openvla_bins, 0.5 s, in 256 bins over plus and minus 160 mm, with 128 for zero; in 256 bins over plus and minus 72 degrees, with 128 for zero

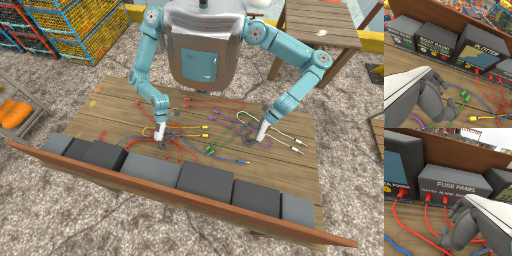R -109 78 869, 45 57 69, -58 77 -26, 14, tips 17 26 107, 17 67 107, 7 43 75. L 220 31 781, -78 10 62, -17 -98 -6, 14, tips 17 -26 106, 17 -68 108, 7 -43 74. Base. Camera 1672, -3 -51 -86

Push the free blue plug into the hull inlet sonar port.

200 134 129 113 105 96 38 128 128 128 128 128 128 128 128 128 128 128 128 128 128 128 39 128 128 128 128 128 128 128 128 128 128 128 128
